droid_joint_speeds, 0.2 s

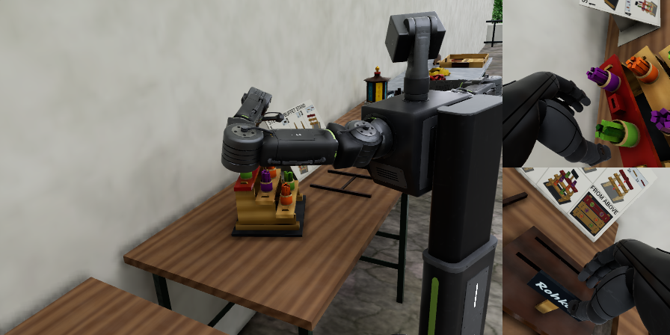R joints 102 87 -109 81 112 -50 -35, 486 -531 161, 0 0 -100, 94 35 0, 26, tips 13 20 104, 18 58 105, 3 59 105, -10 59 102, -23 61 92. L joints 119 75 -104 125 78 -65 22, 479 271 294, 14 17 -97, -88 47 -4, 54, tips 13 -6 105, 18 -73 106, 4 -72 105, -10 -73 102, -23 -75 92. Torso joints 735. Base. Camera -613 998 728, 78 -52 -36, -58 -81 -9

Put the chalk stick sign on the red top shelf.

[0.00, -0.01, 0.00, -0.01, 0.00, 0.00, 0.00, 0.68, 0.000, 0.000, 0.000, 0.000, 0.000, 0.000, 0.000, 0.000, 0.000, 0.000, 0.000, 0.000, 0.000, 0.000, 0.000, 0.07, 0.61, 0.18, -0.11, 0.34, -0.30, -0.21, 0.33, 0.000, 0.000, 0.000, 0.000, 0.000, 0.000, 0.000, 0.000, 0.000, 0.000, 0.000, 0.000, 0.000, 0.000, 0.000, 0.000, 0.000, 0.000, 0.00]
